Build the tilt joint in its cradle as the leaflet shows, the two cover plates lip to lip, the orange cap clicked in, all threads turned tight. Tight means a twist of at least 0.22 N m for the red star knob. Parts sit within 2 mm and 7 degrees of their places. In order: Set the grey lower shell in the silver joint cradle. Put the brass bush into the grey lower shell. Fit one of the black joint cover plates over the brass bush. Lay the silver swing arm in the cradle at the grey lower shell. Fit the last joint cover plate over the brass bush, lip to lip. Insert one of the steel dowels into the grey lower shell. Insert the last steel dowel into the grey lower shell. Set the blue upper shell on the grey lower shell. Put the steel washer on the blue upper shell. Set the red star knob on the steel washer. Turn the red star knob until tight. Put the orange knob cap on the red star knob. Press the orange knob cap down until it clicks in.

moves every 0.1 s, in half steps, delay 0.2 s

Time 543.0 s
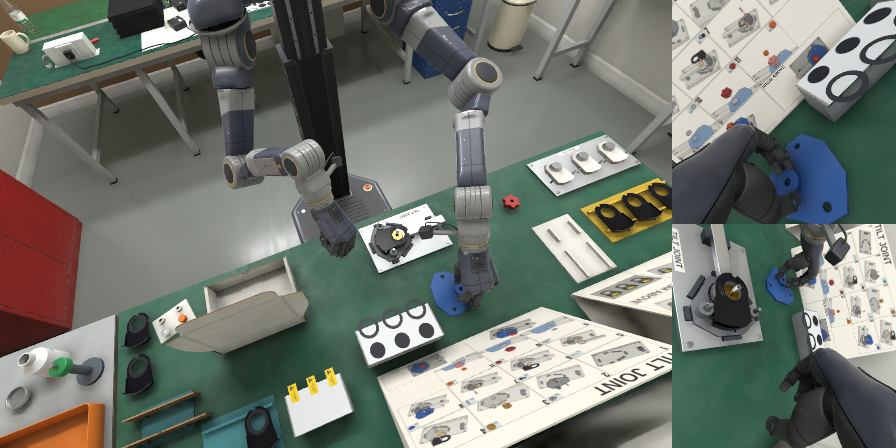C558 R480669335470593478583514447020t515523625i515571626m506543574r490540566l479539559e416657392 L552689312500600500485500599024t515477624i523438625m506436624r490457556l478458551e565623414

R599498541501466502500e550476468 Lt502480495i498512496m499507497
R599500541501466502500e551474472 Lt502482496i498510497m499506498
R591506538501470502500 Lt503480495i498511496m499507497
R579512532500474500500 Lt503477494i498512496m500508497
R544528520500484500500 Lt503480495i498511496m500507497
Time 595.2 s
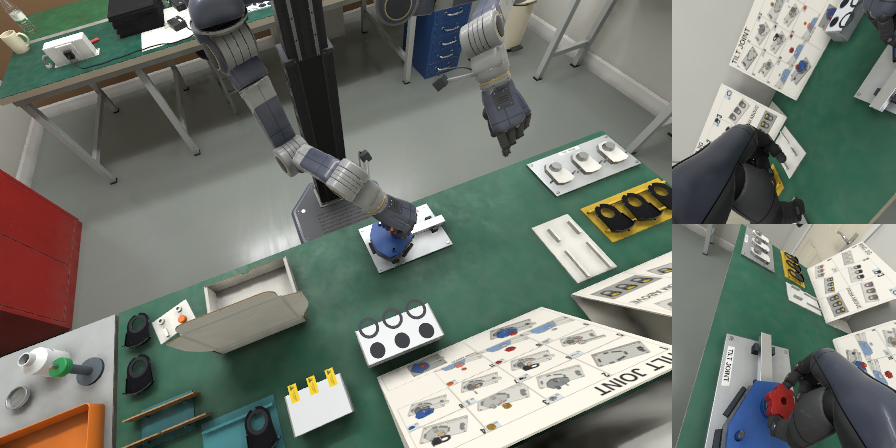C558 R517675350500600501598500478016t515525624i515569625m507544570r490540562l479540556e449659403 L579643386534594505485500599031t515485624i515421625m506456574r490460566l479461560e597597478

R499498503498608501500t502511498i502487497m500500497r500501497l500501498
R498498501500608500500t501510498i501488498m500500497l500501498
R498500501501610502500t501507498i501490498m500500497r500501498l500501498
R499500503499610503500t500504499i501493499m500501498l500501498
R499498503498608501500t499501499i500496499m500501500r500501500l500501500
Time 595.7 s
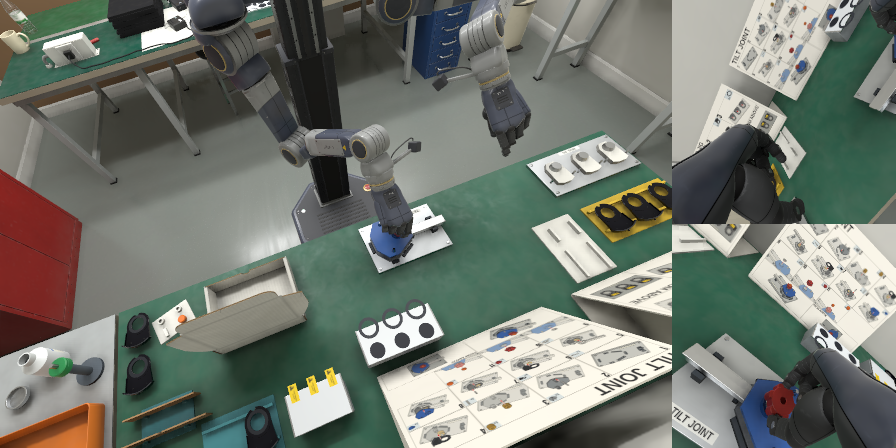C558 R517675350501600501533501405017t516525624i515570625m507544565r490541558l478541553e451662415 L579643386534594505485500599031t515485624i515421625m506456574r490460566l479461560e597597478

R498498501500608500500m500500502r500501502l501500501
R498498501500608500500t500503500i500496499m500499503r500500502l501499502
R499498503500608500500t501506500i501495499r500500502
R497498503500606500500t501508499i501492499m499500500r499500500
R497498503500598500500m500501498r499501499l500501499
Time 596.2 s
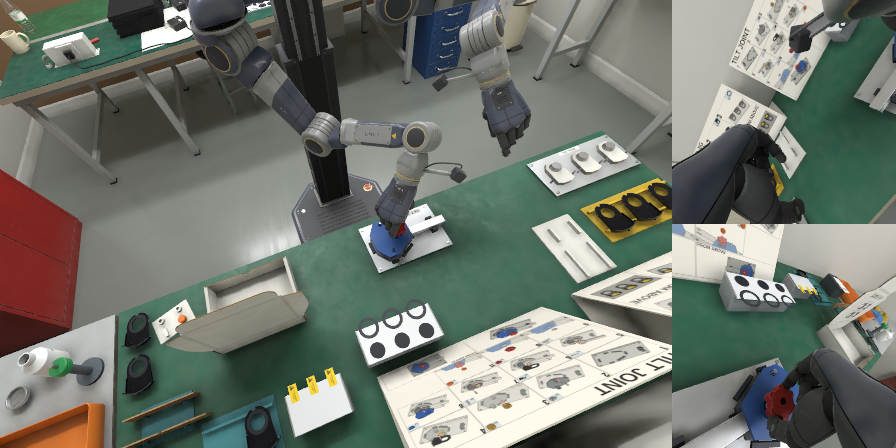C558 R517675350500600500436500423018t515523624i515569625m507544566r490542559l479541553e470650413 L579643386534594505485500599031t515485624i515421625m506456574r490460566l479461560e597597478

R496498501500582500500t500503499i500495499m500501499
R497498503500548500500i500496499m500500501r500500501l501500500
R497498503l500499501
Rm500499502
Rr500499501l500499501
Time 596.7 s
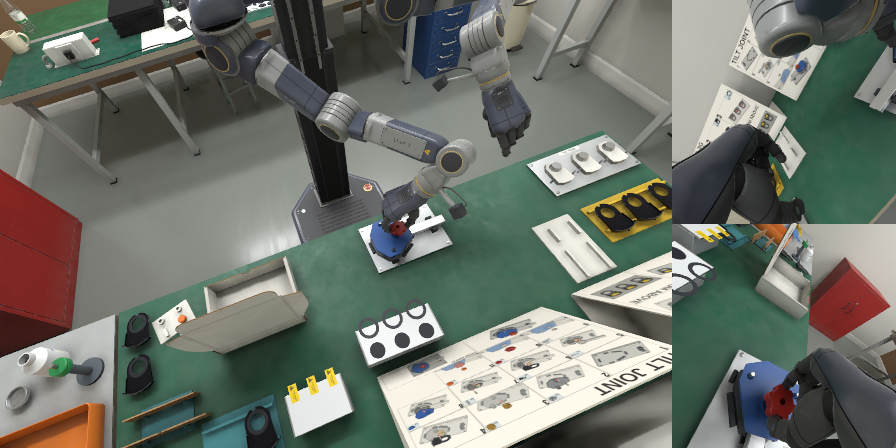C558 R517675350500600500402500481019t515523624i515569625m506544565r490542558l479541553e483629404 L579643386534594505485500599031t515485624i515421625m506456574r490460566l479461560e597597478

Rt500503500i500497500m500500501
R496498501500496500500t500501500i500499500m500501500r500501500
R496498501500492500500t500499500i500501500m500501499r500501499l500501499
R497498503500484500500t500498500i500502500m500500499
R498498501500472500500t500497500i500503500
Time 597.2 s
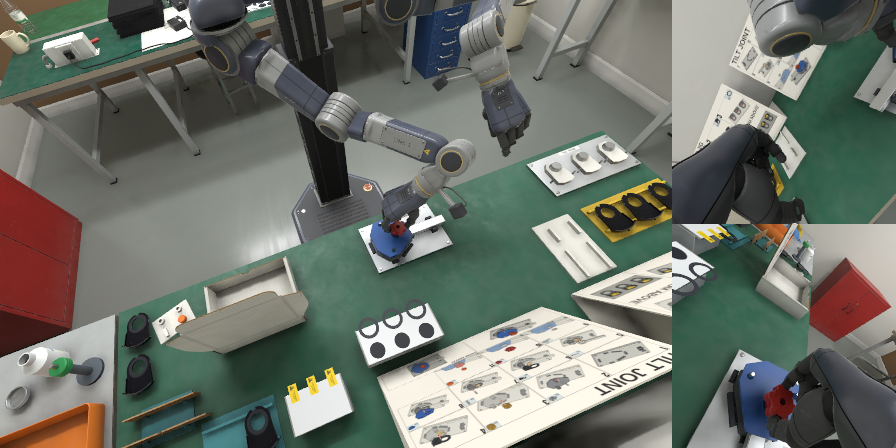C558 R517675350500600500402500480019t515523624i515570626m506544567r490541560l478540554e483629404 L579643386534594505485500599031t515485624i515421625m506456574r490460566l479461560e597597478

R498500501500452500500t500495500i500504500
R496500501500434500500t500495500i500505500m500500504r500500502l501499502
R496500501499416498500t500497500i500504500m500500506r500500503l501498503
R496500501499402498500m500500506r500501503l500499502
R496500501500396500500r500500502l500500502
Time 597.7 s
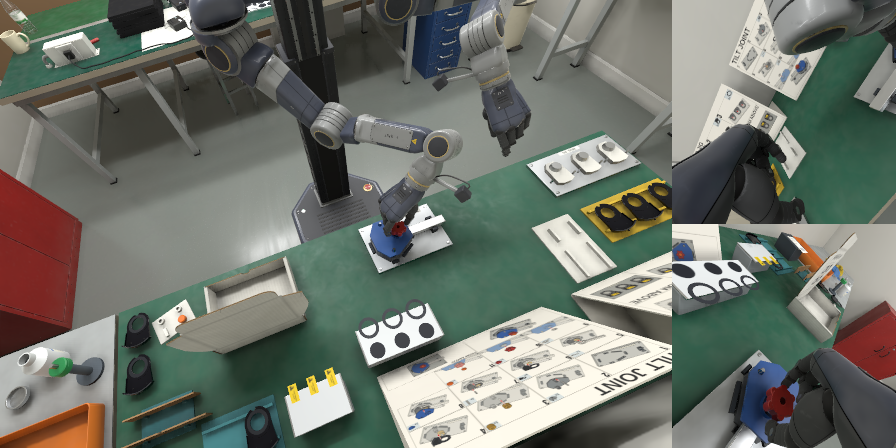C558 R517675350500600500415500447027t515518624i515575626m506544567r490542560l478540554e478640410 L579643386534594505485500599031t515485624i515421625m506456574r490460566l479461560e597597478

R498498501500396500500m500500502r500500502l500500502
R498498501500396500500
R498498501500396500500r500499502l500500502
R496498501500396500500
R496498501499396498500l501500501
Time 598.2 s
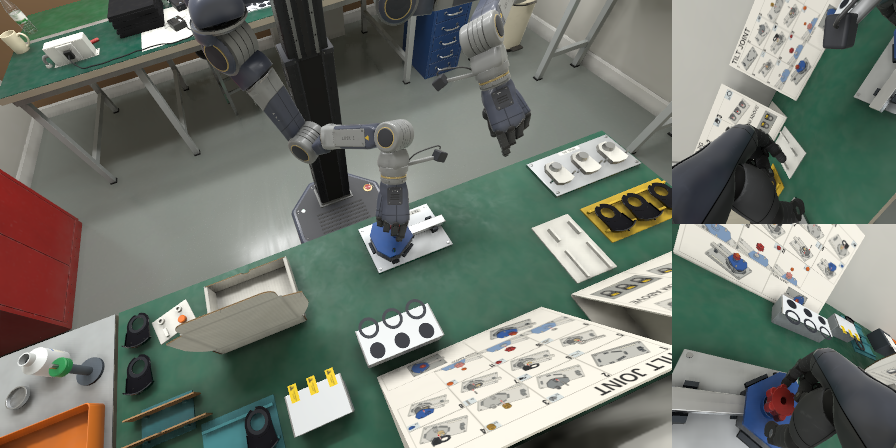C558 R517675350500600501495501400029t515517624i515577626m506544574r490542564l478539558e459658415 L579643386534594505485500599031t515485624i515421625m506456574r490460566l479461560e597597478

R498498501499396498500r500499501l501500501
R497498499500396500500
R496500500500396500500
R497500499502396499500e511478451
R498498501502396499500
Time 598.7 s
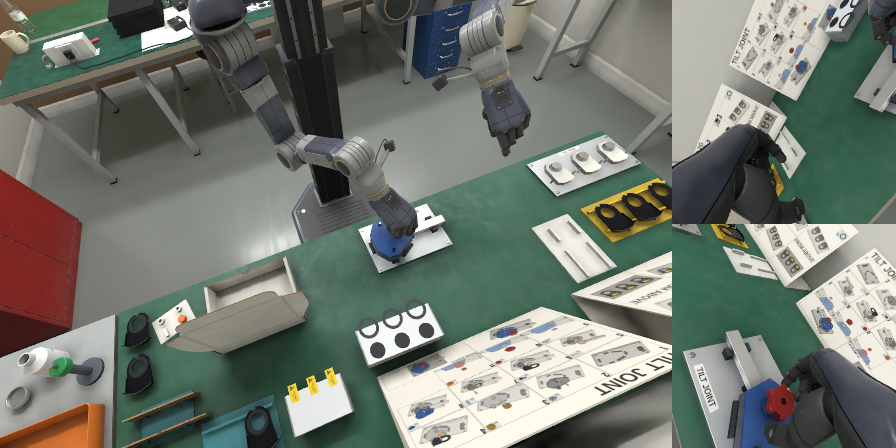C558 R517675350499600500586501448029t515517624i515577626m506544574r490540566l479539560e448662411 L579643386534594505485500599031t515485624i515421625m506456574r490460566l479461560e597597478

R498498501502396499500
R496498501499394498500
R496498501499394498500
R498498501502396499500
R498498501502398499500
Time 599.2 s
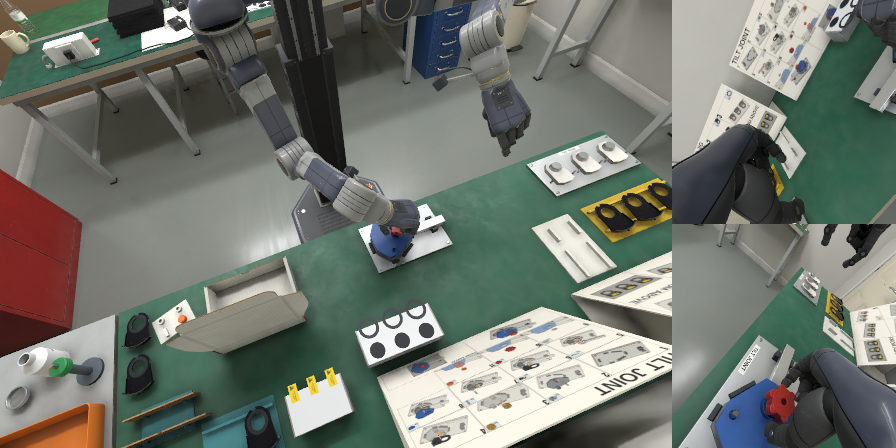C558 R517676350500600500594500534029t515517624i515577626m506544574r490540566l479539560e452653395 L579643386534594505485500599031t515485624i515421625m506456574r490460566l479461560e597597478

R496498501500408500500
R496498501500422500500
R494498502500454500500
hold
hold
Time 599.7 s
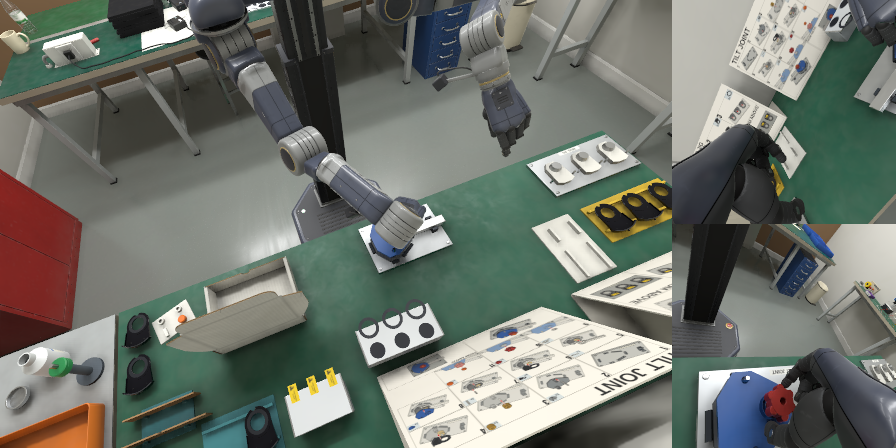C558 R518675350500600500529500596029t515517624i515577626m506544574r490540566l479539560e462630379 L579643386534594505485500599031t515485624i515421625m506456574r490460566l479461560e597597478

R496500501499500498500
hold
R499498503
hold
hold
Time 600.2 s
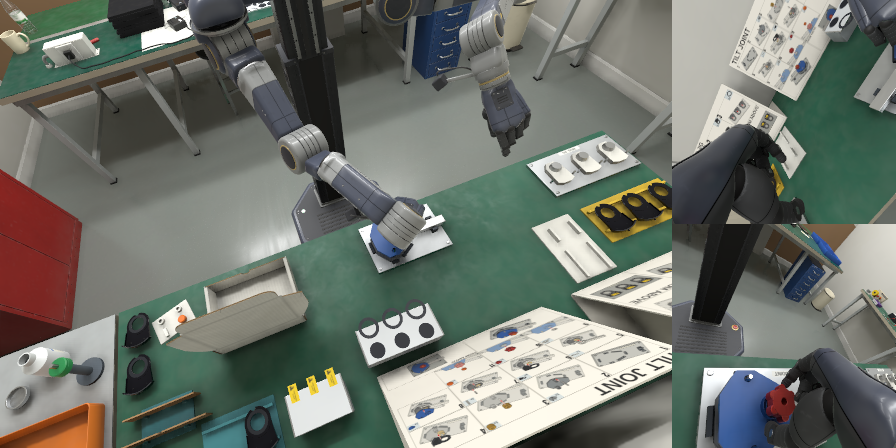C558 R517675350500600500526500596029t515517624i515577626m506544574r490540566l479539560e463628379 L579643386534594505485500599031t515485624i515421625m506456574r490460566l479461560e597597478

R496498501500508500500t500505500i500494500
R496500501500518500500
R497500503500534500500t500505500i500494500
R497498503500552500500t500504500i500496500
R499500503500576500500i500495499
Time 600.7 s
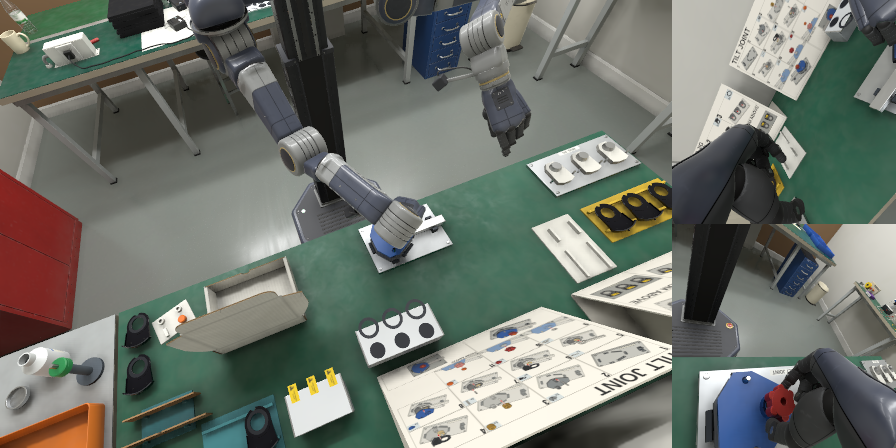C558 R517675350500600500533500595023t515520624i515573626m506544574r490540566l479539560e462630379 L579643386534594505485500599031t515485624i515421625m506456574r490460566l479461560e597597478

R499500503500596500500t502510498i501488497m500500498r500500498l500500498
R496500501500606500500t502517496i502482495m500500497r500500497
R498500501500608500500t502516496i502485496m500500497r500500497l501500497e473570576
R498498501500608500500m500500497r500500497
R497498503500608500500t502512498i501487497m500500497r500500497l501501498
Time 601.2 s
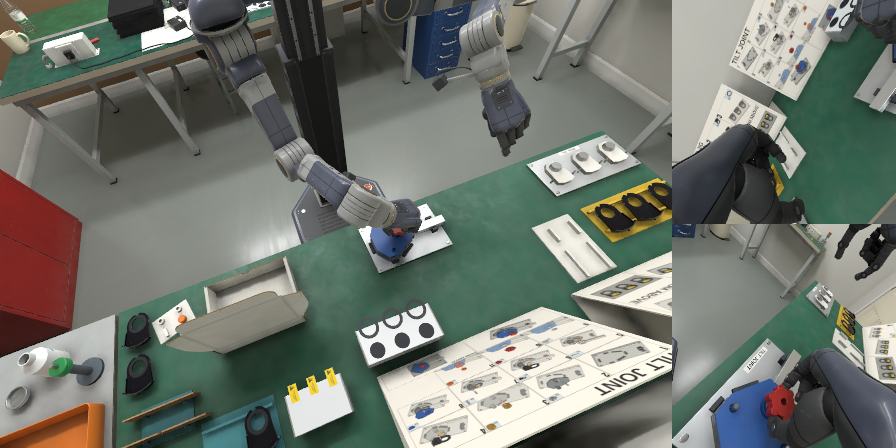C558 R517676350500600500593500538017t514524624i515568625m507544571r490540563l479539558e453650392 L579643386534594505485500599031t515485624i515421625m506456574r490460566l479461560e597597478

R499498503500608500500t502510498i501488497m500500497r500500497l500500498
R499498503498608501500i501489497m500500497r500500497l500500498
R499500503498608501500t502507499i501491498m500500497l500500498
R499500503500608500500t502505499i501492499m500500497r500501497l500501498
R499498503501608502500i501493499l500501498
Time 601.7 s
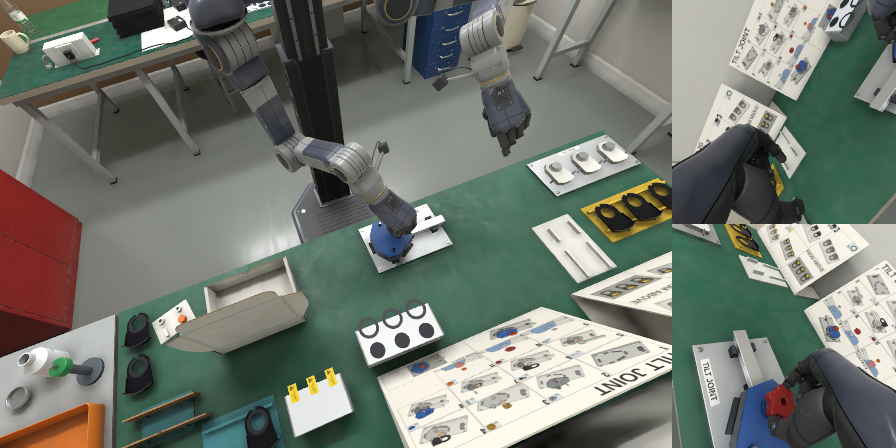C558 R517676350500600500581500441017t514525624i515569625m507544567r490540559l479540554e448662410 L579643386534594505485500599031t515485624i515421625m506456574r490460566l479461560e597597478

R499498503499608503500t501504500i501493499m500501499l500501499
R501500502499610503500t500503500i501494499r499501500
R501500502501610502500t500502500i501495499m500500501r499501501l500500501
R499498503501608502500t500501499i500497499m500499503r500500503l500500502
R499498503501608502500i500498500m500499504r500500503l501499503
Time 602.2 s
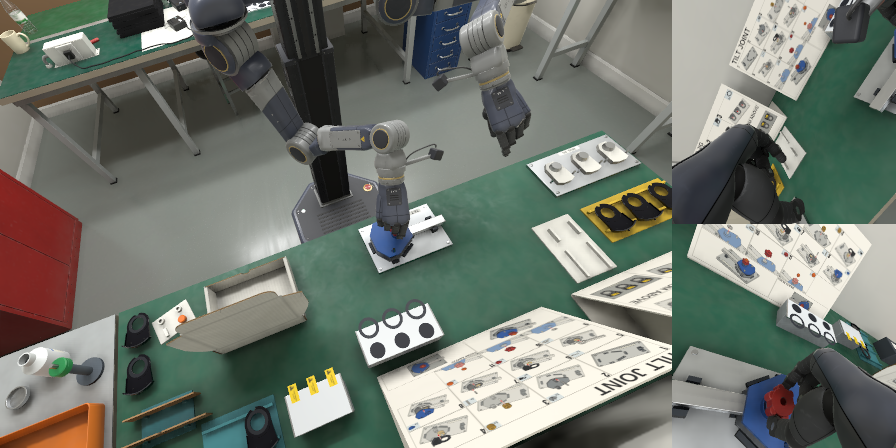C558 R517676350501600500492500400018t515524624i515569625m507545564r490542557l478541552e457659415 L579643386534594505485500599031t515485624i515421625m506456574r490460566l479461560e597597478

R499498503501608502500t501501500m500500504r500499503
R499498503500606500500t501505499i500494499m500500502
R499498503498596501500t502507499i501492498m500500499r500500499l500500499
R497498503498582501500t502505499i501493498m500500497r500501498l500501498
R497498503500548500500
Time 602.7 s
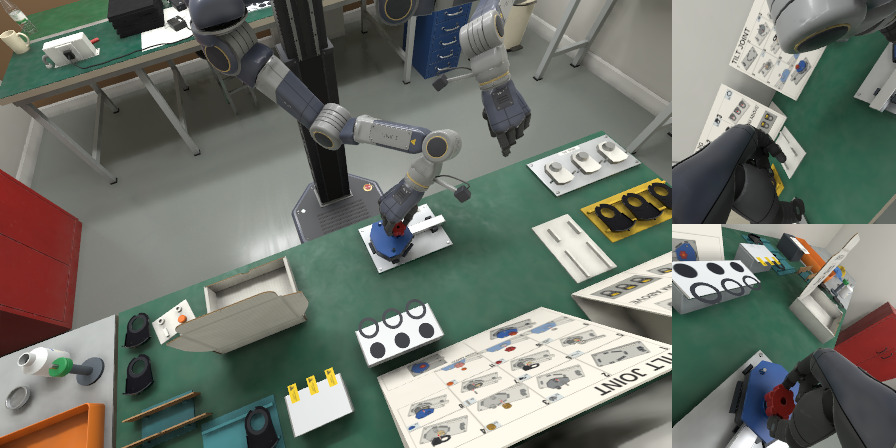C558 R517676350500600500411500453018t515524624i515569626m507544569r490541561l479540555e478641409 L579643386534594505485500599031t515485624i515421625m506456574r490460566l479461560e597597478

Ri500494499r500501499
Rt500507499i500492499m500501499r500501499l500500499
Rt501508499i501491498m500501498r500501498l500500498
Rt500506499i501493498
R496498501500498500500t500502500i500498500m500499500r500499500l500500501
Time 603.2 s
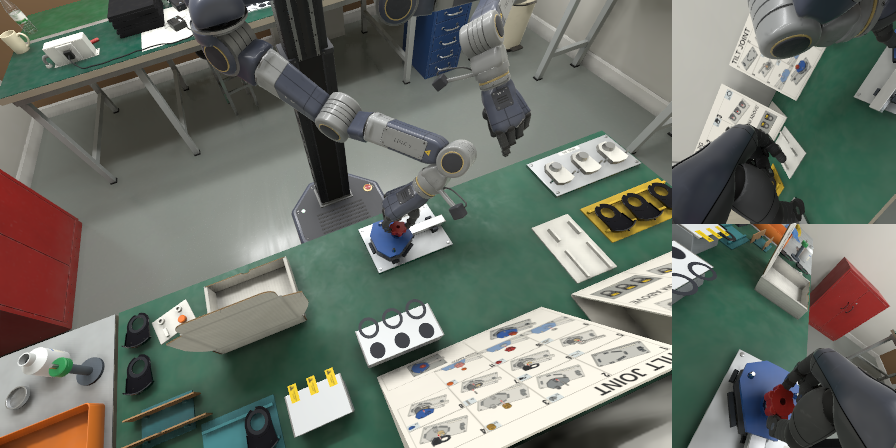C558 R517676350500600500402500481017t516524624i515569626m507545565r490542558l478541553e483629404 L579643386534594505485500599031t515485624i515421625m506456574r490460566l479461560e597597478

R496498501500492500500t500499500i500501500m500499502r500499501
R497498503500482500500t500497500i500502500
R497498503500472500500t500496500i500503500m500500501r500500501
R496500501499454498500t499496500i500504500
R497500499499434498500t499495500i500507500m500500503r500500502l501499502
R498500501500416500500t499496500i500506500m500500506l501499504
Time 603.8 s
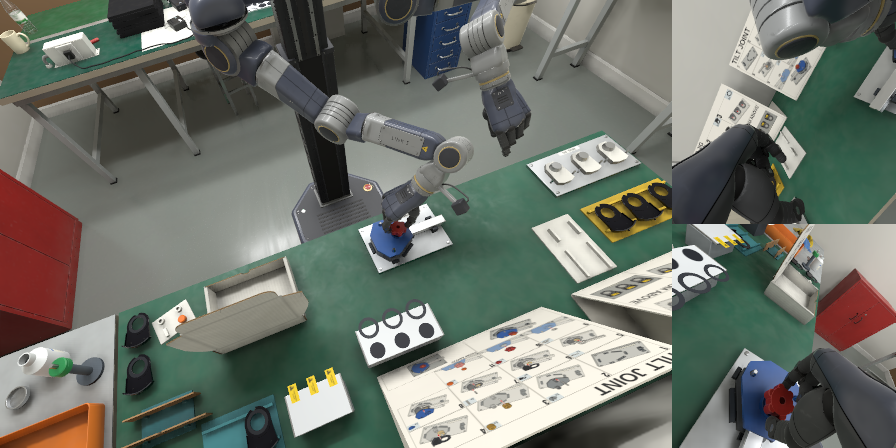C558 R518675350500600500405500469022t516521624i515571626m507544566r490542559l478541553e482633406 L579643386534594505485500599031t515485624i515421625m506456574r490460566l479461560e597597478

R496498501500402500500m500500506r500500502e437574532
R496498501500396500500t500499500i500500499r500500502l500499504
R496498501500396500500i500499500m500500502l500500502
R498500501500396500500r500500502
R498498501500396500500r500500502l501500501
